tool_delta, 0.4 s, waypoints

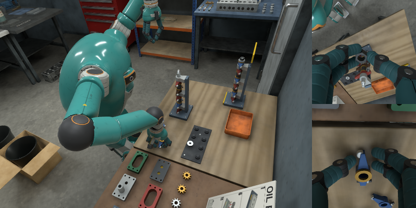R -59 762 548, 1 99 16, -93 -5 35, 22, tips 0 -21 145, 12 19 146, -12 19 147. L -50 410 910, -2 100 0, 82 1 57, 7, tips 0 12 145, 12 -12 146, -12 -14 147. Base. Camera 780, -7 68 73, 100 10 0

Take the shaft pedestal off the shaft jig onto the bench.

R490504436501500511511t500494501i500507501m500507500 L500500500500500500493t500493497i500505498m500506498 B500500500
